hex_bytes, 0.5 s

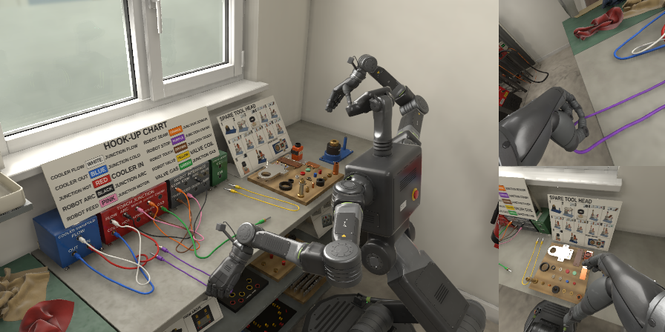R 406 642 1770, -15 79 -60, -70 34 63, 96, tips 15 -12 123, 21 106 124, 4 106 125, -13 107 122, -28 104 102. L -85 977 985, -18 97 13, 58 0 82, 0, tips 18 -39 107, 19 -52 109, 7 -46 62, -10 -44 56, -22 -42 51. Base. Camera 974, 1 47 88, 100 -2 0

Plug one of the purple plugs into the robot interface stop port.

8007FB8008008008000008008008008008008008008008008008008008008008007267CB7C57F57FD83FFFF80080D800800800800800800800800800800800800800800800800
